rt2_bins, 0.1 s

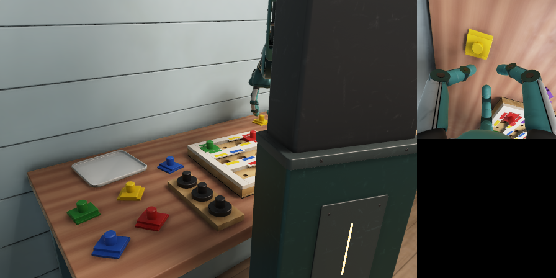R 553 -175 66, 0 1 -100, -99 -11 0, 43, tips 0 -30 152, 26 15 152, -26 15 152. Base. Camera -502 312 411, 90 -24 -37, -26 -97 0

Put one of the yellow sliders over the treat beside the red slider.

0 137 123 126 128 128 116 180 128 128 128 128 128 128 128 128 128 128 128 128
